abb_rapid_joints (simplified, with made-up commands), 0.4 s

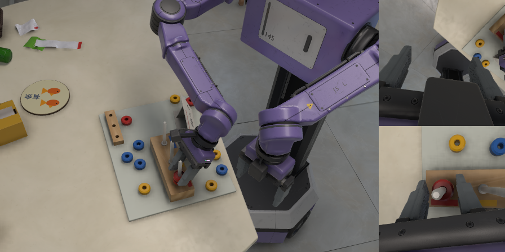R joints 89 8 76 83 -91 -94 -53, 575 17 89, 48 -15 -87, -30 -95 0, 45. L joints 147 19 19 88 -5 -79 41, 549 240 265, 0 0 -100, 0 -100 0, 94. Torso joints 700. Base. Camera 1068 460 1098, -49 -41 -77, -70 71 6
T_ROB_R: MoveAbsJ [89.3,8.0,76.2,82.6,-91.1,-94.3,-52.9], v10, fine, tool0;
T_ROB_R: g_MoveTo 44.6;
T_ROB_L: MoveAbsJ [147.4,18.5,19.0,87.7,-5.3,-79.2,41.2], v10, fine, tool0;
T_ROB_L: g_MoveTo 94.0;
Set_torso [700.3];
Set_base [0.0,0.0,0.0];

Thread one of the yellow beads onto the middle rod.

T_ROB_R: MoveAbsJ [90.3,8.4,76.6,83.2,-90.0,-94.7,-53.3], v10, fine, tool0;
T_ROB_L: MoveAbsJ [147.4,18.5,19.0,87.8,-5.3,-79.1,41.2], v10, fine, tool0;
Set_base [-0.1,0.0,0.0];
